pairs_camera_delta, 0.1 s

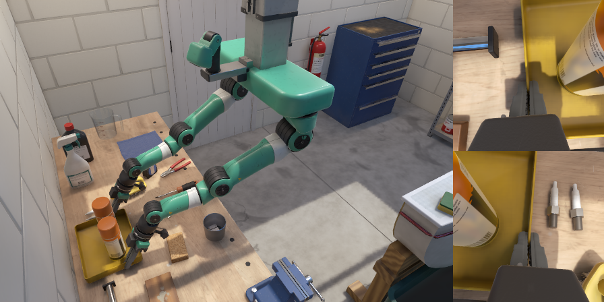R -479 265 1303, -47 82 33, -48 -54 69, 2. L -355 404 1126, -46 82 33, -48 -54 69, 2. Base. Camera 1038, 0 -79 -62

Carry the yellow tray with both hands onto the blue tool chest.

R: position x=-2 y=-22 z=-18 rotation rx=-0.1 ry=-0.3 rz=+0.2 grip=-2 | L: position x=-2 y=-21 z=-19 rotation rx=-0.2 ry=-0.3 rz=+0.0 grip=-2 | base forward=+0 left=+0 turn_left=+0.0
